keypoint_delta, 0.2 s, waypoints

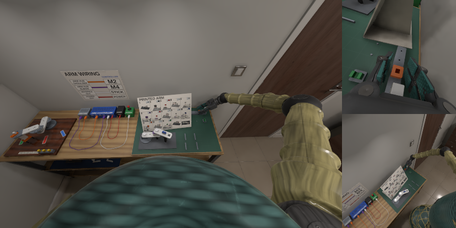R 271 820 676, -76 65 -4, -5 0 100, 40. Head 4 52. Camera 884, 0 79 61, 100 0 0

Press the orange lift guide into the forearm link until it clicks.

R499500501501500499501500499 E501500
